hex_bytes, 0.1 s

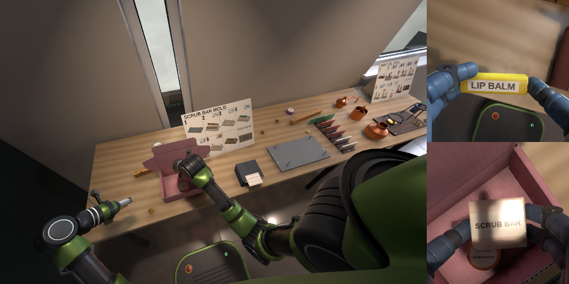R -118 743 396, 12 93 35, 97 -4 -23, 45, tips 0 -31 144, 12 32 146, -12 31 146. L -382 680 197, -15 90 41, 87 -8 49, 54, tips 0 36 145, 12 -28 146, -12 -42 146. Base. Camera 857, 0 79 62, 100 0 0

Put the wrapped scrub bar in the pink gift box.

7BF8038C2800800800C288008008008008008008008008007FB8007FA800800800B23800800800800800800800800800800800800
